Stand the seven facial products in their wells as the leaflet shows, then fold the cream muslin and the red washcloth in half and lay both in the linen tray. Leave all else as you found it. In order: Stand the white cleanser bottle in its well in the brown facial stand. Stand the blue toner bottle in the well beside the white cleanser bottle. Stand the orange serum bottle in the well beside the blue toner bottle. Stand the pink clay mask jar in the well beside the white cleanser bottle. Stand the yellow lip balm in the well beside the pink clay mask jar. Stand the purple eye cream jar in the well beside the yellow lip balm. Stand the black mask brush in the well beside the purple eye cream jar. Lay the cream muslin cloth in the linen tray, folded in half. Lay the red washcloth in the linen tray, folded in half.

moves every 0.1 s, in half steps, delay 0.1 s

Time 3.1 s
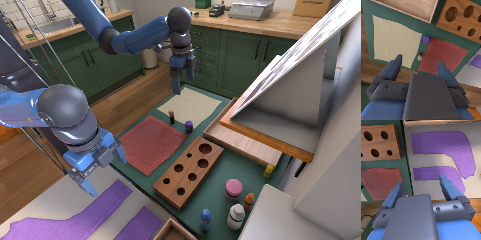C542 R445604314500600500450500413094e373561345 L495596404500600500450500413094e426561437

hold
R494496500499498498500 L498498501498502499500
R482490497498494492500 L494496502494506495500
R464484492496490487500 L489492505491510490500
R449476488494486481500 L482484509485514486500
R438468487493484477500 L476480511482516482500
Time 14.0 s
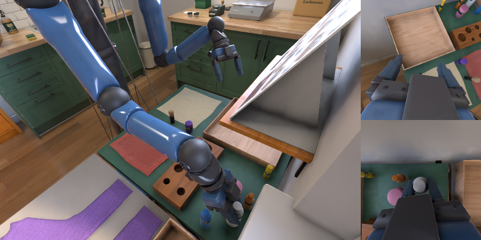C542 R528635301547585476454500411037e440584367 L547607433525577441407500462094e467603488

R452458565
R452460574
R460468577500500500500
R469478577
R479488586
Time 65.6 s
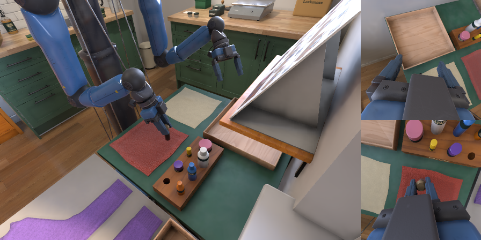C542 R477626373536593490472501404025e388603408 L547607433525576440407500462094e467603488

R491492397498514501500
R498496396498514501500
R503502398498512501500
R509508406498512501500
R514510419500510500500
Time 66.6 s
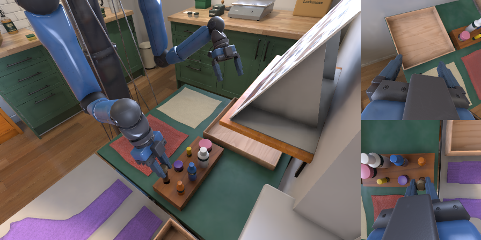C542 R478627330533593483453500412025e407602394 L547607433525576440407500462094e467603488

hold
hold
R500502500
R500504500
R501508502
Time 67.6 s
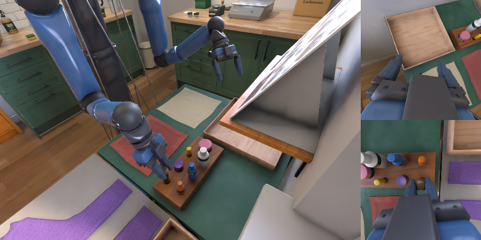C542 R478631331533593483453500411025e406603395 L547607433525576440407500462094e467603488

R500510500
R500512500
R500512500
R500510500
R498510501
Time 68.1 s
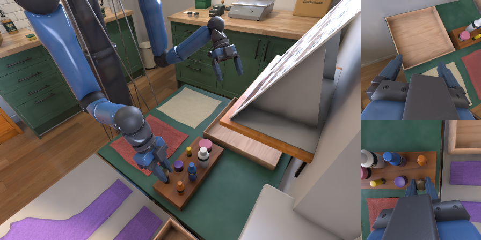C542 R478634331533593482453500411025e406603395 L547607433525576440407500462094e467603488

R498510501
R500510500
R500510500500500500512
hold
hold
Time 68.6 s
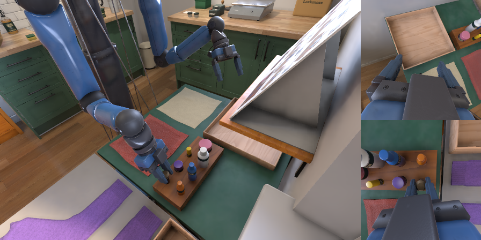C542 R478636331533593482454500411025e405603396 L547607433525576440407500462094e467603488

hold
hold
hold
hold
hold
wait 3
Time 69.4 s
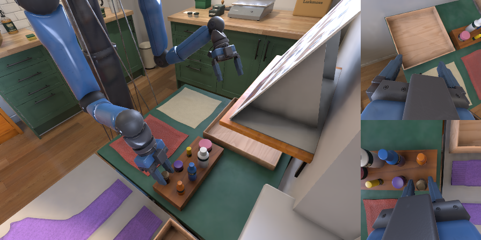C542 R478637331533593483454500411037e405603396 L547607433525576440407500462094e467603488

hold
hold
R496484502 L493506503504506498500
R495468504 L484514509508512499492
R493460510500496500500 L471528519513518499500
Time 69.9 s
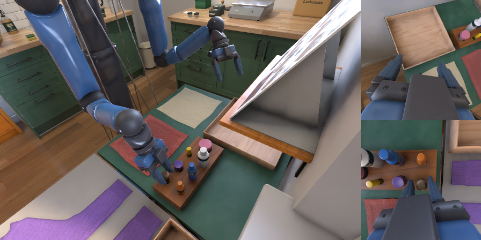C542 R478635331533593482454500411037e405603396 L547608433524577441407501464094e467603488

R491460519499488503500 L462544528519524498483
R487468545499480507500 L458550534521528497500
R486478572500472509503 L456550535521530497487
R489484588500468509500 L459548536523530497500
R490488596498466510500 L462548532523530497493
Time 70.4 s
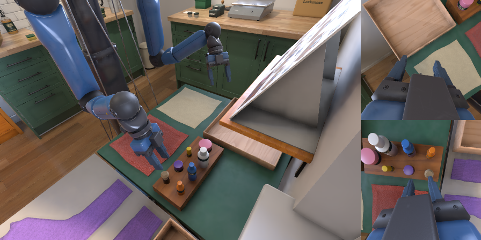C542 R475626340531594486467497406037e403603399 L537619440513586450401507487069e460604491

R494492599498466510500 L465544531523530497500
R497498597499466512504 L465542531523530498493
R501502596499464512500 L465540529523530498500
R504506592500466509500 L466538528521530497492
R507510591500466509500 L469538529521530497500
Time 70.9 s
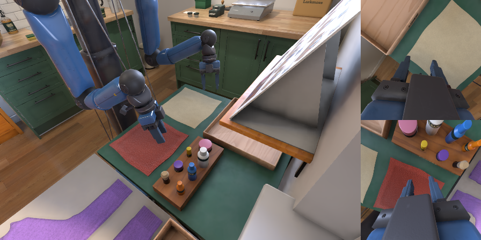C542 R474625367525597493499493400041e396604405 L527631449504595468402510518055e454603493

R508514588500466511500 L467540530523530498500
R513516584500466511500 L467540530523530497500
R517520582500466509503 L467542530523530497500
R517522582498466510500 L469542529521530497500
R518526580498464510500 L472538526519526498497
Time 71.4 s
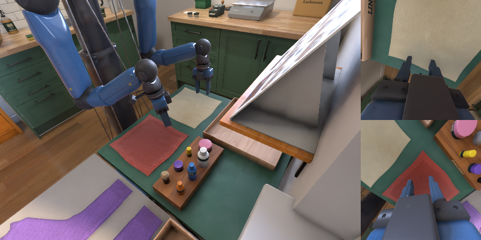C542 R476628391517599498532493405041e395604405 L518643457500599488412505547047e447602497

R520530579500466509500 L481526517514520498500
R520532579500466511500 L491514509510514498497
R518536575500466511500 L497506503504506500497
R520540570500466509500 L501502502500500500497
R516546561500468509500
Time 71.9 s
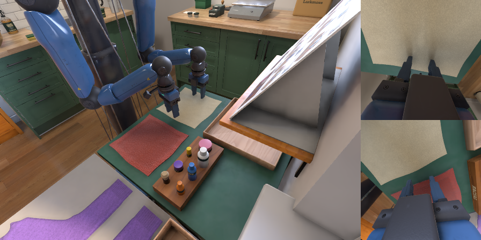C542 R481637413507600500561496421044e402603405 L513649461500600500421500562044e444601500

R511548550500472509500 L498498501500500500500
R506542532500480504500
R502532514499486503500
R500516504
hold
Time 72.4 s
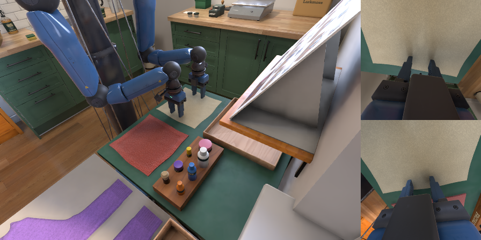C542 R484649424500600500578500438044e407603407 L513649462500600500421500562044e444601500

hold
hold
R500500500
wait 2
L500500500
R497504503 L501504502
R496508506501502502500 L500510504500502500500
R495508509501504502500 L498512505500504500500
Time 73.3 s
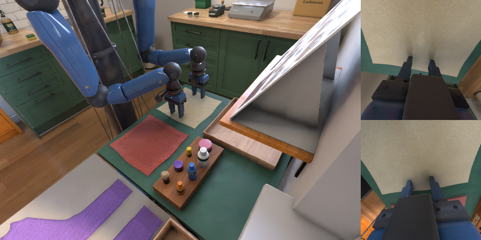C542 R484650425500600500578500438044e407603407 L513650462500600500421500562044e444601500

R495506509 L498510505500504500500
hold
R497506503500500500492 L500510504501502502493
R500506504 L500508504
R500506504501500502490 L501508506500500500490
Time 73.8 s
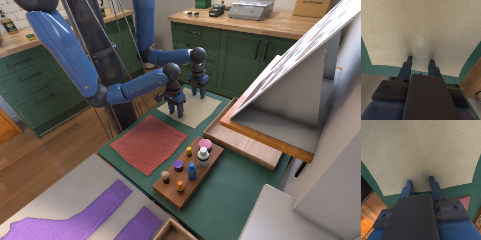C542 R483650426500600500577500437044e406603407 L513650462500600500423500563044e443601500

R501506506 L501508506500500500490
R502506505502502499490 L502508505501500502490
R502506505502500499490 L504506505501500502490
R503506503500500500490 L504506505500500500490
R504506505500500500490 L504508505500500500490
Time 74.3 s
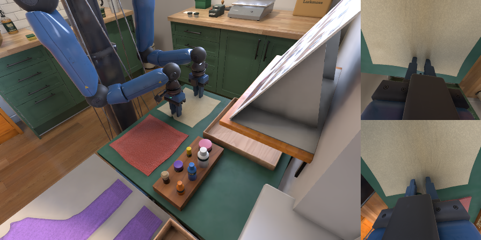C542 R483650426500600500577500436026e407603407 L513650463500600500423500563022e443601500

R504506505500500500490 L504508505501500502491
R504506505502500499491 L504506505
R503506503502500499494 L504506505500500500494
R504506505500500500495 L504508505500500500494
L504508505502500499495
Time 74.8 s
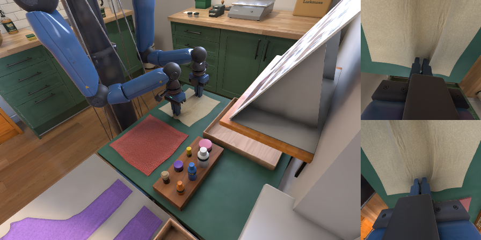C542 R483650427500600500577500436008e407603407 L514650463500600500423500563009e443601500

L505508507502500499495
hold
hold
R506490499498498496500 L507492501498500496500
R509472496495498493500 L508474499495500493500
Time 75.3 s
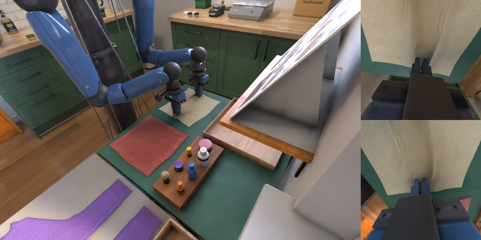C542 R483650427500600500577500436008e407603407 L514650464500600500423500564009e443601500

R511454491491500491500 L509456491491500489500
R508458488491500491500 L509456490491500489500
hold
R499496498499500498500 L499496498
hold
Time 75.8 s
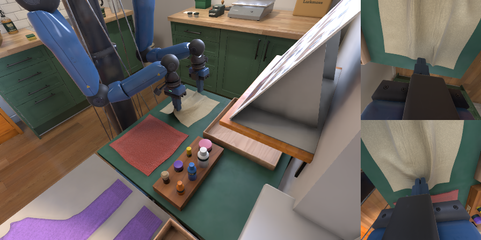C542 R485642426507600495577491437003e407603407 L516642462507600494423509563000e441600500

hold
hold
hold
hold
hold
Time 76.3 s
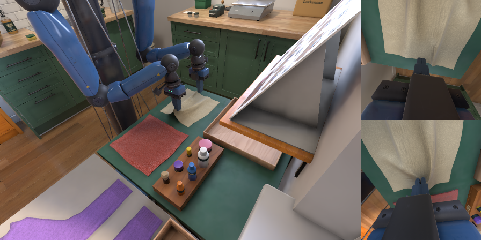C542 R485642426507600494577491437003e407603407 L516642462507600494423509563000e441600500

hold
hold
L497508499502500504539
L494516496504500505500
L492522492507500506500
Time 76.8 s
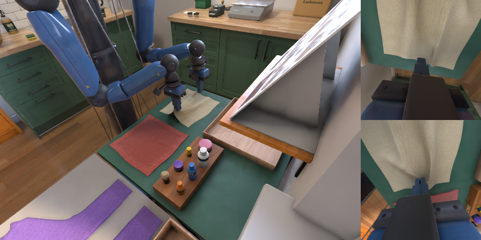C542 R485642426507600494577491437003e407603407 L515643462506600495423507563000e442600500

L491524491506500508500
L492524492506500508500
L494518496505500507500
L497508497
L497502499
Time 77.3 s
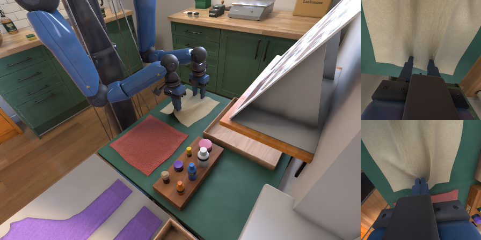C542 R485642425507600494577491437003e407603407 L513649460499600501423499563039e445601500

hold
L500500500
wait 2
L500502500
L500508500
L500512500
L500510500
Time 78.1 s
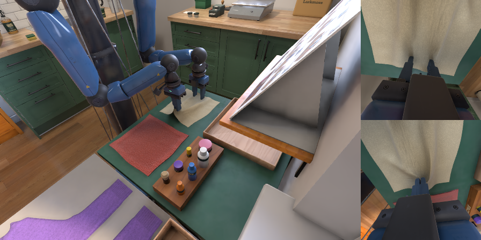C542 R485642426507600494577491437003e407603407 L513650460499600501423499563039e445601500

L498512501
L498510501
L498508501501500502492
L497508499
L497508499501500502490
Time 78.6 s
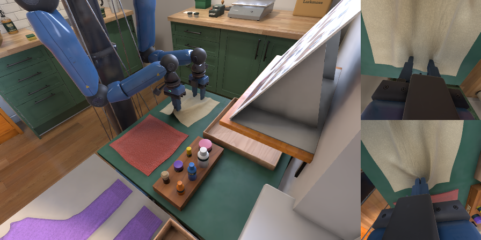C542 R485642426507600494577491437003e407603407 L513650460500600501423500563039e445601500

L497508497
L495508498499500503490
L495508498499500503490
L495508498501502502490
L495508498501502502490
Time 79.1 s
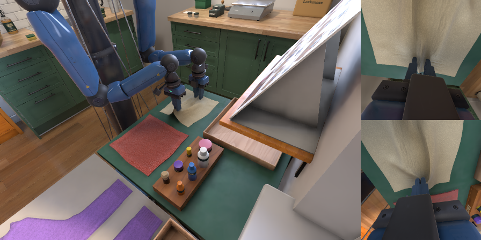C542 R485642426507600494577491437003e407603407 L513650460500600500422500563021e445601500

L495508498499500503493
L495508498499500503494
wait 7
L495504498
L495500498
L497490497497500499500
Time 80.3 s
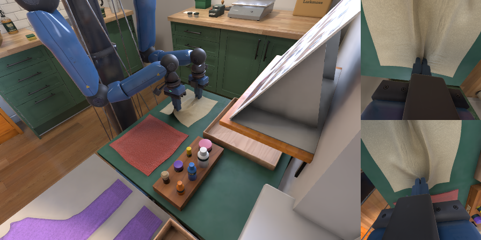C542 R485642426507600494577491437003e407603407 L513650459500600501423500564005e445601501

R500498500 L499476494493500494495
R499490498499500498500 L506458493490500491500
R501478493496500495500 L511444495488498488500
R509460485491500491500 L519438494487498486500
R520444480487500486500 L525436493486500484500
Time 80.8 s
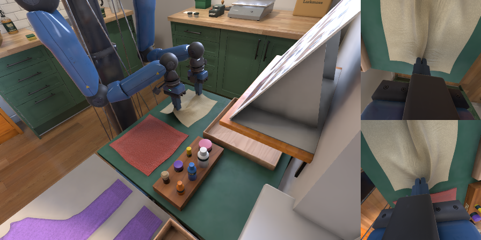C542 R486640425509599493577489437003e407603407 L514642458507600494423509563002e443601502

R529436476486500482500 L532436488486500482500
R535434471485498480500 L538436483485498480500
R540436467483498481500 L545436478484498479500
R546438464483500481500 L546438475484498479500
R551444462485500480500 L550446469485498480500
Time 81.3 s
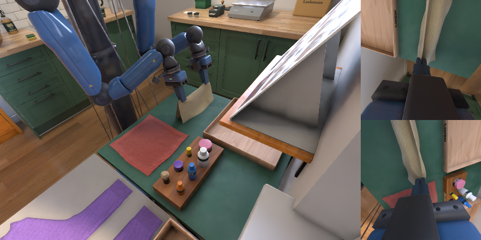C542 R494623418525595480574468441003e411602409 L523624454524595480426531559002e445601499

R556454458485498480500 L556454464486498482500
R560466454486498484500 L562466457488498483500
R564476452488500488500 L565478454489498485500
R565488449491500489500 L566490451491498489500
R567500448491498491500 L566500451493498490500
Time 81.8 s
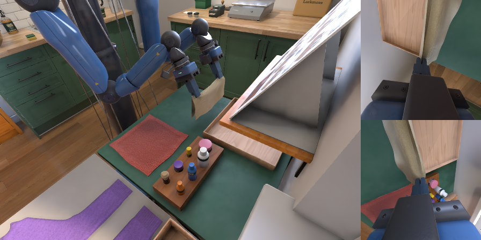C542 R510611406540586469568450447003e419601409 L539612443539587469431550553002e456603493

R567506448492498492500 L564506452496500491500
R562508453495500493500 L561508455495500493500
R547508464498500495500 L548508466496498495500
R533506475498500496500 L533508476498498496500
R514504487 L517504488
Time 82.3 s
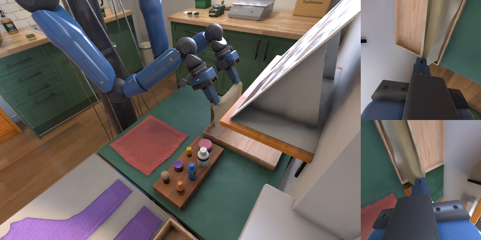C542 R527612393546582465565442450003e428598407 L555613431545582465434557549002e468603487

R503502497 L504500498499500498500
hold
hold
hold
R509512491497500499500 L510512493501500497500
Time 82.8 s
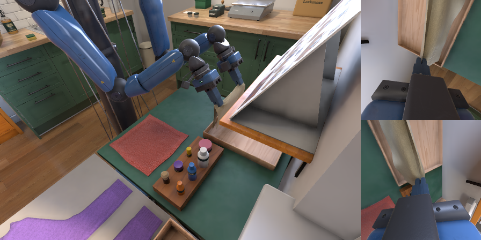C542 R529612392546581465564442451003e429598407 L557614429546581464435558549002e470603486

R521522482495500498500 L522522486499500494500
R532532473496500495500 L533528476497500493500
R541540469495500493500 L542536471494500492500
R542546466494500492500 L545542469494498492500
R544546465494500492500 L545542469494498492500
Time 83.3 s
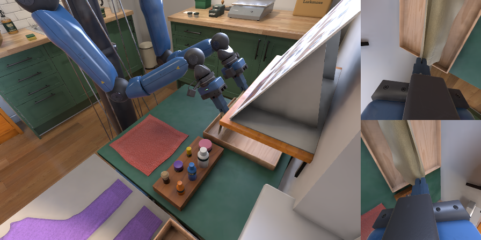C542 R536619386549578462563438453003e431597406 L564620424549578462438562548002e471603485

R544544465494500492500 L547540468493500490500
R543542463494500492500 L545540469493500490500
R542542466494500492500 L545540469494500492500
R542542466494500492500 L544540467496500491500
R541538464494502492500 L543536470496500491500
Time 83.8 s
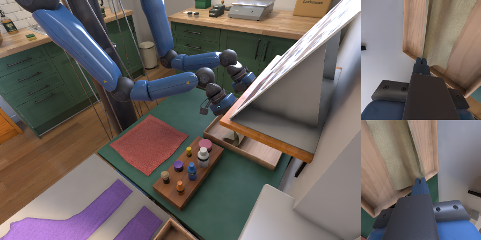C542 R548631377555572458558431456003e436595403 L577632415555572458443569544002e477602481

R542534466495502493500 L542532471495500493500
R540530467496500495500 L542528471496498495500
R538526468496500495500 L542526471498498495500
R536524469497500497500 L540522471498500495500
R536520469497500497500 L539520474498500496500
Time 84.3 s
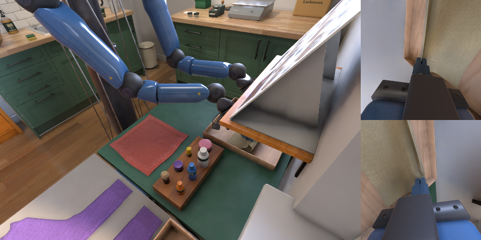C542 R560640368559567455553426459003e446589401 L588641406559567455446574541002e486599475

R537518470 L537518475498500496500
R534516472499502498500 L537514475
R528514474499502498500 L532512479499498498500
R523510479499500498520 L525510482499498498521
R512506488 L514506492499500498500
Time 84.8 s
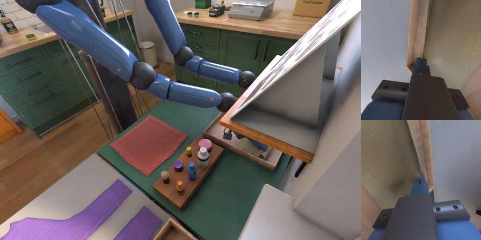C542 R570645361561565454551424461003e460577397 L598645399561565454448576540002e496594468

hold
hold
hold
hold
L498510501
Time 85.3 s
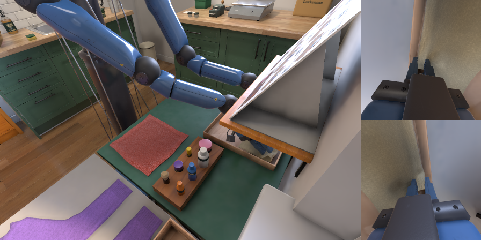C542 R571645359561564454551423461022e464573396 L600645397562564454450577539022e498593467

hold
hold
hold
R500498500 L498502501
R498492501 L496496502
R491490509 L490494507
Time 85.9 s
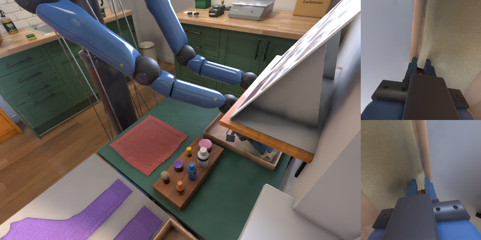C542 R571645359561564453551423461023e463574396 L600645398561564454450577539023e498593467

R479492518 L480492515
R476496519 L476496519
R479502516 L477502517
R487512510 L486510508
R495518504 L496516502
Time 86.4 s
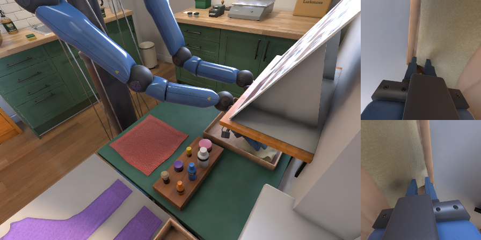C542 R567644363561565454551424461023e455582398 L595644401561564454449576540023e493596471

R500512500 L502514499
R501508497 L502512499
R506508493 L507512495
R511508491 L511512491
R516508486 L515512489
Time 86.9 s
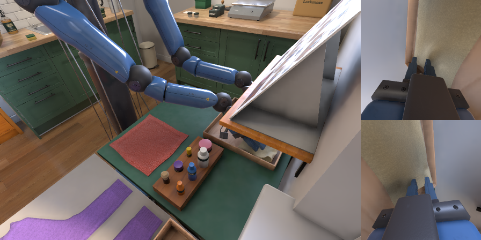C542 R566645363561564454551423461022e456582398 L595645401562564454450577539022e493596471

R516508486 L517512488
R516508486 L517512488
R516508486 L515512489
R514508487 L513512490
R510508489 L511512491
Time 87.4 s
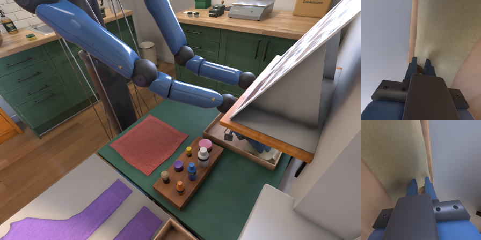C542 R570645360561564453551423461022e463575396 L599645399562564454450577539022e497594468

R506508493 L508512492
hold
hold
hold
R496508502 L496512502
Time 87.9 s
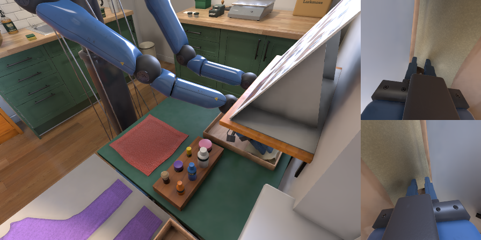C542 R572645359561564453551423461022e465572395 L601645397562564454450577539022e499593467

R492508506 L492512506500500504500
R484506509 L485512511
R480506513 L479512516
R479506516 L477510517
R479506516 L477510517
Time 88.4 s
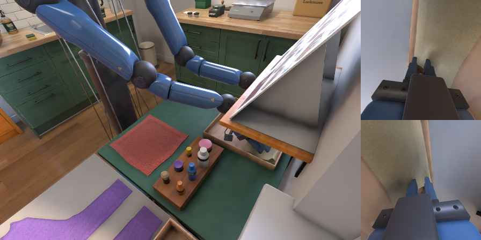C542 R569645361561564453551423461021e460578397 L598645399561564453449577539022e496595469

R478508514 L479512516
R480508513 L479512516
R480506513 L480510515
R482506513 L482510514
R487506510 L485510511
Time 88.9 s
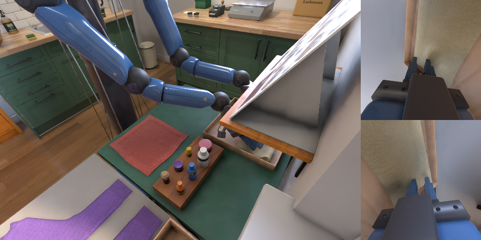C542 R564645365561564453551423461022e452585399 L593645403561564453449577539022e490598473

R492506508 L490510507
R495500504502500504500 L493502505502500504500
R495492504502500505500 L493496505503500507500
R488486508506500508500 L487490510507500510500
R477484517510500513500 L477484517510500513500
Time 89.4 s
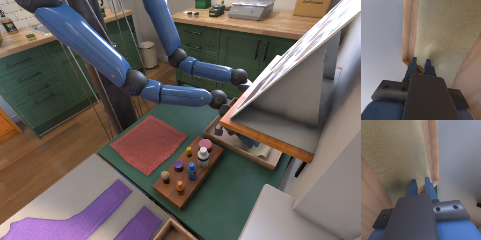C542 R562644367560566454552425461023e449587400 L590645405560566454447575540023e488599474

R467490525511500515500 L467490524511500515500
R463498530510500513500 L462498528511500515500
R465504524510500513500 L467502525510500513500
R476506519509500511500 L476506519509500509500
R486506513 L485506511505500507500
